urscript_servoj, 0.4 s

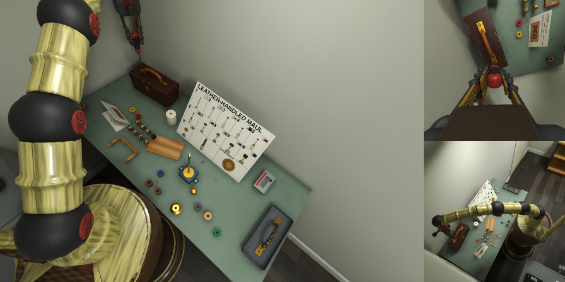R joints -13 52 10 38 0 80 144, 827 180 306, 0 0 -100, -76 66 0, 31. Torso joints 237. Base. Camera 54 -276 886, 50 0 -87, 20 -97 12
servoj([-0.2201, 0.9072, 0.1687, 0.6559, 0.0034, 1.4036, 2.5054])
rq_move(196)
set_torso([0.237])
set_base([0.000, 0.000, 0.0000])

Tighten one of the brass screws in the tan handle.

servoj([-0.2195, 0.9151, 0.1607, 0.6510, 0.0026, 1.4062, 1.5738])
rq_move(214)
set_base([0.000, 0.000, 0.0001])
